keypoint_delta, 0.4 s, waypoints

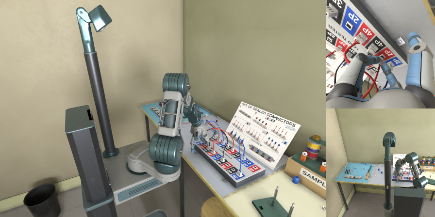R 230 653 939, 36 92 18, -43 0 90, 8, tips 0 -13 157, 98 0 155, 0 14 157, -97 0 156. Base. Camera 731, -2 40 92, 100 5 0

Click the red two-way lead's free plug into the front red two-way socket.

R501501495493500515500499501t500505497i500500500m500491496r499500500 B500500500
